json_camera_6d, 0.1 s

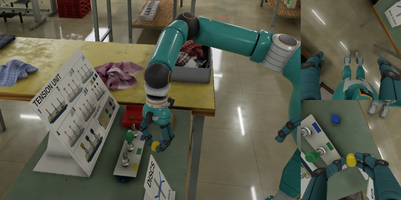R 17 135 969, -1 86 52, 82 30 -48, 19, tips 0 -19 145, 12 17 146, -12 17 146. L 348 115 677, 0 85 52, -63 -41 66, 126, tips 0 75 145, 12 -74 147, -12 -74 147. Camera 734, 0 -85 -52
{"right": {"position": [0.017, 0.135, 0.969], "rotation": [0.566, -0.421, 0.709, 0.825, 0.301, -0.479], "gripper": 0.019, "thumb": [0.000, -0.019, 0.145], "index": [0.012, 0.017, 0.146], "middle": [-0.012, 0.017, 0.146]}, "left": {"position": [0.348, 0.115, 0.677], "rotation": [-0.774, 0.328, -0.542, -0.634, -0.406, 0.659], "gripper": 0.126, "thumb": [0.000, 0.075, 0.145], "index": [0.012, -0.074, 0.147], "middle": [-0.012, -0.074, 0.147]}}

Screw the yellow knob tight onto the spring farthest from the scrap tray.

{"right": {"position": [-0.024, 0.114, 0.951], "rotation": [0.499, -0.450, 0.740, 0.866, 0.263, -0.424], "gripper": 0.004, "thumb": [0.000, -0.005, 0.139], "index": [0.012, 0.007, 0.143], "middle": [-0.012, 0.007, 0.142]}, "left": {"position": [0.348, 0.115, 0.676], "rotation": [-0.774, 0.328, -0.542, -0.634, -0.406, 0.659], "gripper": 0.126, "thumb": [0.000, 0.075, 0.145], "index": [0.012, -0.074, 0.147], "middle": [-0.012, -0.074, 0.147]}}
